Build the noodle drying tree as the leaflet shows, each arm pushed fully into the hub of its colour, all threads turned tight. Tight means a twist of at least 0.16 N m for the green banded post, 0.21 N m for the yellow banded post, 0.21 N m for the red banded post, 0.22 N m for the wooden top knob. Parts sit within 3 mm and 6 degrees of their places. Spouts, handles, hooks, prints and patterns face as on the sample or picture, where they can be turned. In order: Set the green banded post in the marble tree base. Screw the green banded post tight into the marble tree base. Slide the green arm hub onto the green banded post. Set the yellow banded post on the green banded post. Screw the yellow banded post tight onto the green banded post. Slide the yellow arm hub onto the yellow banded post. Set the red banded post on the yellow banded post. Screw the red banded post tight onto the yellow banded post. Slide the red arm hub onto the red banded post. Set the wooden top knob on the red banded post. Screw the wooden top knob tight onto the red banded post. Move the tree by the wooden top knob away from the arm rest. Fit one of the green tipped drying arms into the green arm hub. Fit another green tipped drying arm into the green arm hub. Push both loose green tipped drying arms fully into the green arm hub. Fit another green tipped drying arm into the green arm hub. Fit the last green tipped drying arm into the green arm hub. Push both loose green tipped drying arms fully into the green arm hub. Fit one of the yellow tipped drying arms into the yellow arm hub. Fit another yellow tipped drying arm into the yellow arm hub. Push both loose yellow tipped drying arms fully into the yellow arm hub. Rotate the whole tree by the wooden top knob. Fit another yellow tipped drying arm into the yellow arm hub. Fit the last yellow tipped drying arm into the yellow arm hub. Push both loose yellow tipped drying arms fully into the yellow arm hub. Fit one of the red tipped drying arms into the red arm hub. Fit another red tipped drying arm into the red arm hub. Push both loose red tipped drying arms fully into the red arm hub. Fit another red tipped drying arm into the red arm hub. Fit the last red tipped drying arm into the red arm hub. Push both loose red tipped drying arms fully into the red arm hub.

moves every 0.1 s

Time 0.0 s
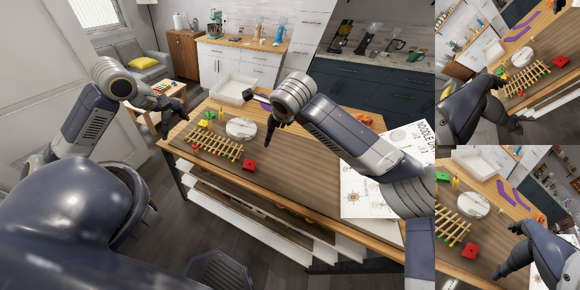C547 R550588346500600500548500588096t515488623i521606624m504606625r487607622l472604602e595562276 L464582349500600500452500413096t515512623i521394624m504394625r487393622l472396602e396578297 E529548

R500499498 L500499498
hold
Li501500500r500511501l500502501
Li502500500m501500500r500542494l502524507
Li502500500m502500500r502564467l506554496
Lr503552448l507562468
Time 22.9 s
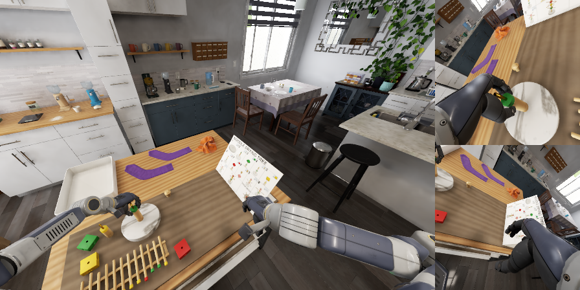C536 R531627310500600500474500597070t515505625i524590626m506589625r490540566l478539560e614592271 L397671344502600500467501405023t516472624i524434625m507436625r490457556l478458551e379591249 E500537

L502500500500535500500e517531515
L502500499500542500500
L502501499499548500500
L502500499500551500500
L502500499500544500500
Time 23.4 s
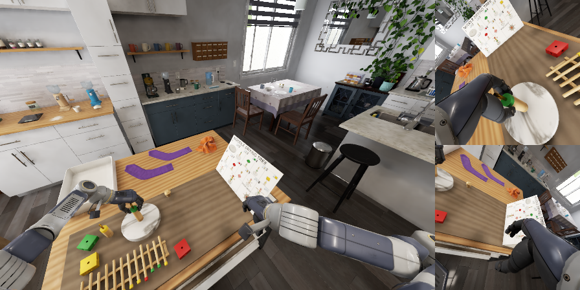C537 R531627310500600500474500597070t515505625i524590626m506589625r490540566l478539560e614592271 L397671344502600498409501458023t515473624i524435625m507436625r490457556l478458551e388597267 E500537

L502499499500534500500
L502499499500520500500
hold
hold
L501500498500499501500t501488498i499508498
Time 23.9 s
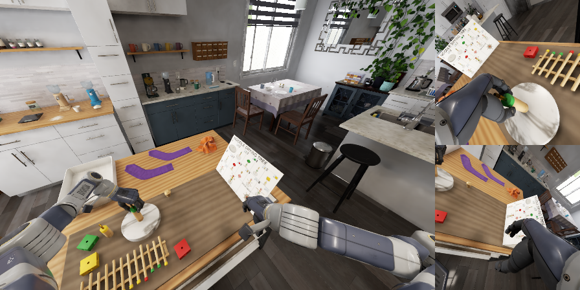C537 R531627310500600500474500597070t515505625i524590626m506589625r490540566l478539560e614592271 L398671344502600498401502489023t515473625i524435625m507436625r490457556l478458551e394594279 E500537

L501500498500495501500t501496499i500503499m500501499
L501500498500484500500t500501500i500499500m500499500e488502481
L501500498499472500500t500502500i500498500m500498500
L500500498499458500500t501502500i500496500m500496500
L499499498500449500500t501503500i500495500m500496500e484512442
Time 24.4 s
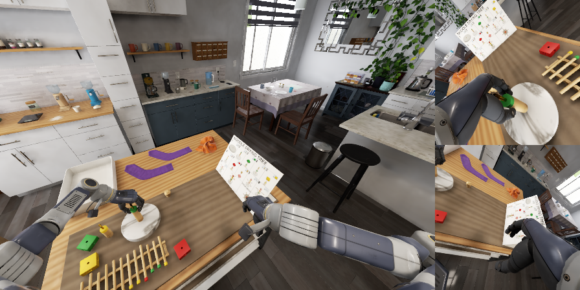C537 R531627310500600500474500597070t515505625i524590626m506589625r490540566l478539560e614592270 L398672344502600497414500450028t514476625i524433625m507434625r490457556l478458551e387597264 E500537

L500497498501452500500t501505499i500494500m500494500r500502503l500501501
L501498499501460500500t500503499r500502506l501502505
L501499500500464500500t500501500r500501504l501502504e492492479
L501499500499466500500m500498500r500499505l501501506
L502499499500468499500r500500505e500502488
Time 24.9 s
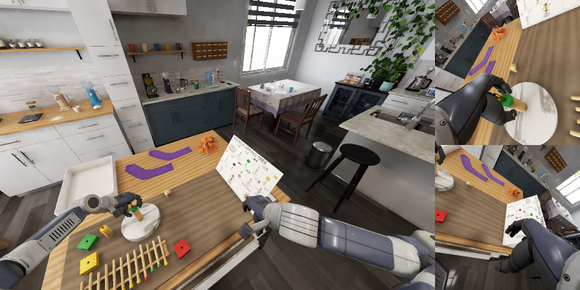C536 R531626310500600500474500597070t515505625i524590626m506589625r490540566l478539560e614592271 L397671344503600499467500405037t515480624i524427625m507428625r490459560l478460555e381595247 E500537

L502499499500469499500l500501504e513524485
L500499499500469500500r500501503l500500502
L500499499500465501500
L500499499499461501500
L499498500499457501500
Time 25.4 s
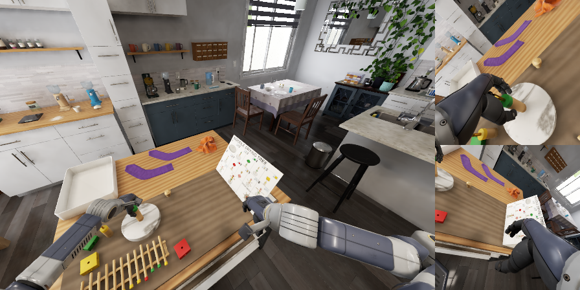C536 R531627310500600500474500597070t515505625i524590626m506589625r490540566l478539560e614592271 L398671344504600501536499407038t515480625i524427625m507427625r490460566l478461559e391611242 E500537

L499499500499450501500
L500500499499444501500e529521536
L500500498498441501500
L500500498498441501500e520500555
L501500498498441501500
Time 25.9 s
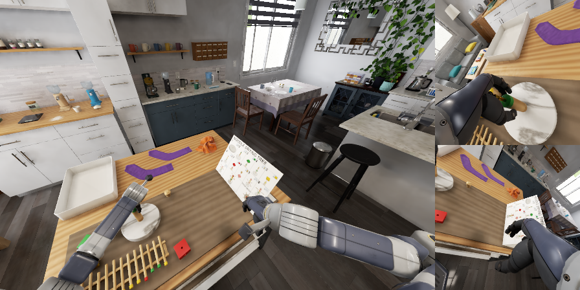C537 R531627310500600500474500597070t515505625i524590626m506589625r490540566l478539560e614592271 L397671344502600502599498483038t515480625i524427625m507427625r490460566l478461559e406620261 E500537

L501499499498444501500
L502499499498454500500e517484546
L502498498498467500500t500494500i500505500m500504501
L501498498499484500500
L501499498500497500500t500494500i500505500m500505500
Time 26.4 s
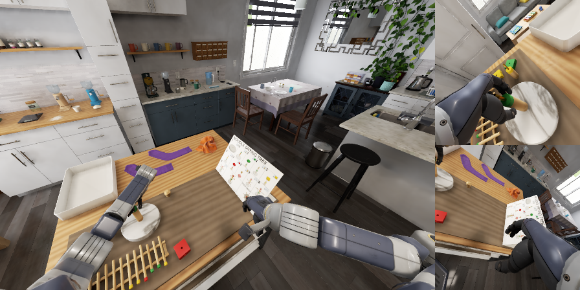C537 R531626310500600500474500597070t515505625i524590626m506589625r490540566l478539560e614592270 L397670344500600500585500553033t515477625i524430625m507429625r490460566l478461559e414614280 E500537

L499499498500503500500t500495500i500505500m500506500
L499500499500507500500t500495500i500505500m500506500
L500500499500517500500t500500499i500506500m500506500
L501500499500529500500t500494498i499502499m500502498
L500500500500543500500t501488496i499504498m499504497r500500498l501500498e484510464
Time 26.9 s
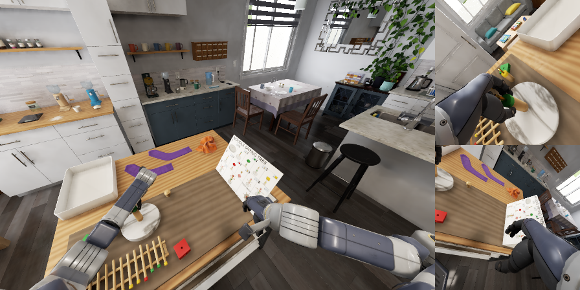C537 R531626310500600500474500597070t515505625i524590626m506589625r490540566l478539560e614592271 L397670344500600500595500530025t515474625i524435626m507435626r490460566l478461559e411617274 E500537

L500500500500553500500t501482495i498506498m499506497r500500497
L500500499500557500500i499507498l501500497e480506448
L500499499500558500500r500500497e479500450
L500500499500558500500r500500497l501500498e477492454
L500500500501556500500l500500498e472482464
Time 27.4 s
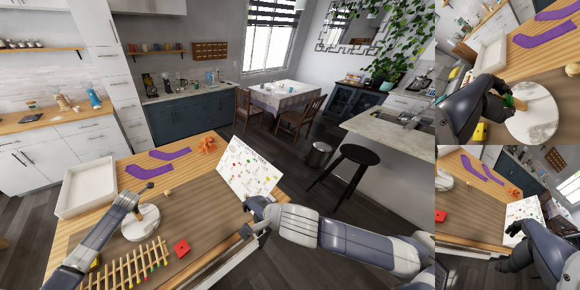C536 R531627310500600500474500597070t515505625i524590626m506589625r490540566l478539560e614592271 L397671344500600500573500431023t515472624i524435625m506434625r490460562l479460556e400619248 E500537

L500499499501550500500r500500497l500500498
L501500499500544500500
L501500500500540499500r500499497l500499498
L501500500500535499500
L500500499500532500500
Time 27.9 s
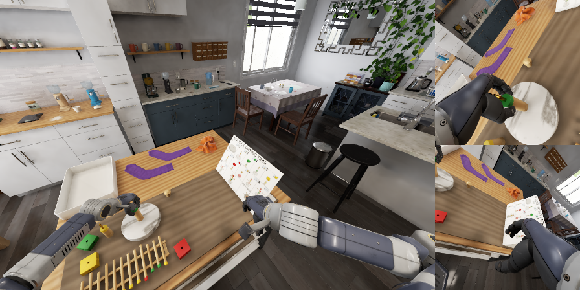C536 R531627310500600500474500597070t515505625i524590626m506589625r490540566l478539560e614592271 L398671344500600500505500400023t515472624i524435625m505434625r490460558l478460553e385602243 E500537

L500500499500531500500r500499498l500499498
L500500500500531500500
L500499500500533500500
L501500500500535499500t499485496r500498499
L501500500500538499500e507501530
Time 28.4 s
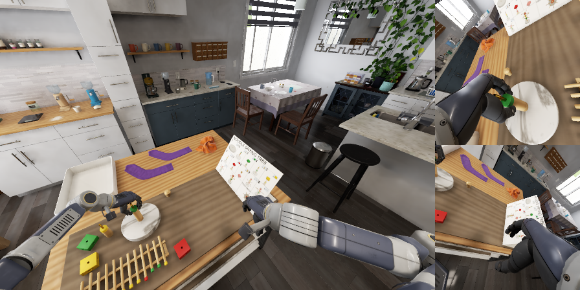C536 R531627310500600500474500597070t515505625i524590626m506589625r490540566l478539560e614592271 L397671344499600500448499415023t516472624i524434625m506435625r490459556l478459551e384599251 E500537

L501500499500546500500
L501500500500550500500
L502499500500544499500e516487554
L502499499500534499500
L502499499500519500500
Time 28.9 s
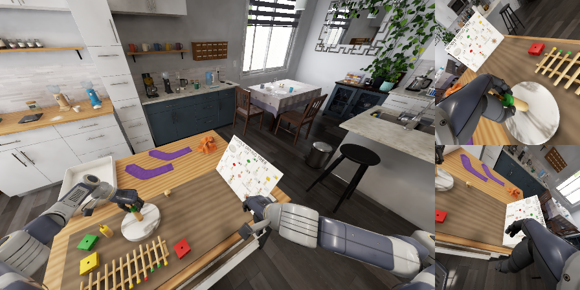C536 R531627310500600500474500597070t515505625i524590626m506589625r490540566l478539560e614592271 L397671344500600501402500478022t516472624i524434625m506434625r490457556l478459551e390594274 E500537

Lt497485496i498508498
hold
hold
L502499499499499500500t498490497i499506498m501505498
L502499500499495500500t500497499i500502499m500502499
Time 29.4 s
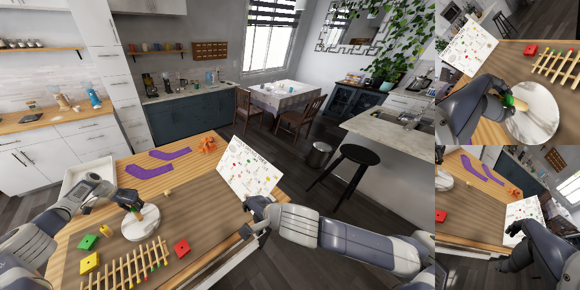C536 R531626310500600500474500597070t515505625i524590626m506589625r490540566l478539560e614592271 L397671344500600501401500488023t515472624i524434625m506434625r490457556l478459551e391594276 E500537

L502499500499485500500t501501500i500499500m500499500
L502500499500472500500t501502500i500497500m499498500
L501500498500459500500t500503500i500496500m500496500e485511452
L501500497500450499500t500504500i500496500m500495500
L502498497500453499500t500504500i500496500m500495500r500501502l501502503e491505456
